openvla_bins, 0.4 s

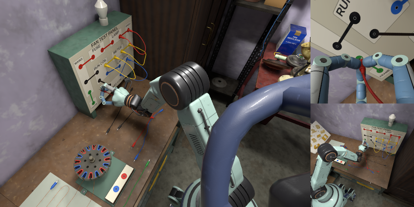R -263 -65 853, -90 -32 30, 7 57 82, 7, tips 0 -11 129, 11 3 131, -11 4 131. Base. Camera 852, 5 -63 -77

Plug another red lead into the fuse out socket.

139 67 69 168 141 112 0 128 128 128 128 128 128 128 128 128 128 128 128
